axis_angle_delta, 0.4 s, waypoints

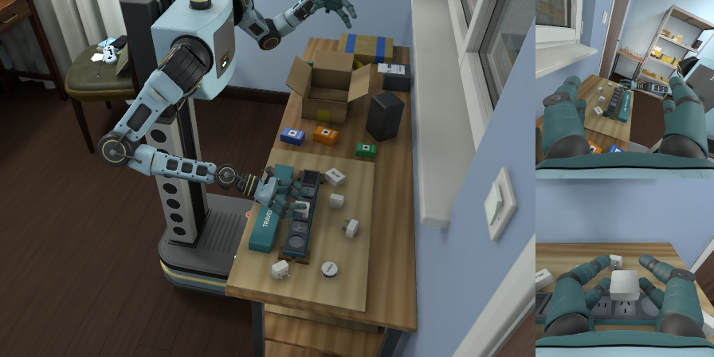R 411 -318 149, 96 1 -26, 1 -100 0, 36, tips 19 -26 131, 19 26 131, -19 27 131, -19 -27 131. L 408 251 457, 12 -99 -7, -94 -13 33, 112, tips 19 66 131, 19 -66 131, -19 -66 131, -19 66 131. Base. Camera 500 -1156 1045, -16 71 -69, 98 22 0

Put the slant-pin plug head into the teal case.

right position: 0.0 0.0 -4.8; rotation: 0.00 0.15 -0.99 0.5; gripper: 3.6; thumb: 0.0 0.0 0.0; index: 0.0 0.0 0.0; middle: 0.0 -0.9 -0.2; ring: 0.0 1.0 -0.2
left position: 0.0 0.0 0.0; rotation: 0.86 -0.51 -0.02 0.1
base: 0.0 0.0 0.0
